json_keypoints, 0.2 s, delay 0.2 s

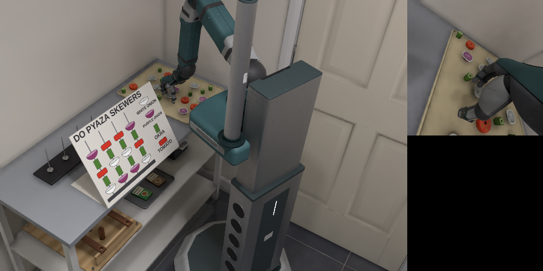R 549 -21 54, -1 0 -100, 100 -8 -1, 62, tips 15 8 124, 21 85 125, 4 85 125. Base. Camera -851 987 1345, 56 -50 -66, -63 -78 5
{"arm": {"points": [550.1, -21.5, 174.1, 508.7, -18.2, 54.3, 590.2, -24.5, 53.9], "thumb": [15.3, 8.3, 124.1], "index": [20.8, 85.1, 125.3], "middle": [3.7, 84.9, 125.2]}, "base": [0.0, 0.0, 0.000]}

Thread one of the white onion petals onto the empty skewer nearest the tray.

{"arm": {"points": [582.1, -53.0, 173.4, 541.7, -47.4, 53.4, 622.7, -57.8, 53.4], "thumb": [15.4, 8.3, 124.1], "index": [20.8, 85.8, 125.3], "middle": [3.7, 85.0, 125.2]}, "base": [0.1, 0.0, 0.000]}
